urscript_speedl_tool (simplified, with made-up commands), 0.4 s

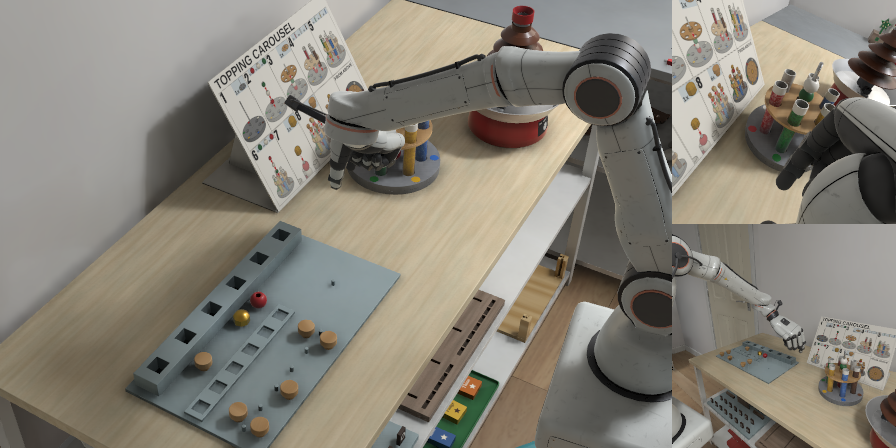R 21 1132 1456, -22 96 16, 48 -3 87, 21, tips 22 37 176, 22 96 178, 9 61 105, -14 57 93, -30 56 84. Base. Camera 1290, 0 66 76, 100 0 0

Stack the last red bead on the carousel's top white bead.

speedl(in_tool([0.014, -0.225, 0.056, 0.08, -0.05, -0.26]), a=5)
rq_move(216)
set_thumb([0.000, 0.000, 0.000])
set_index([0.000, 0.000, 0.000])
set_middle([0.000, 0.000, 0.000])
set_ring([0.000, 0.000, 0.000])
set_little([0.000, 0.000, 0.000])
set_base([0.000, 0.000, 0.000])
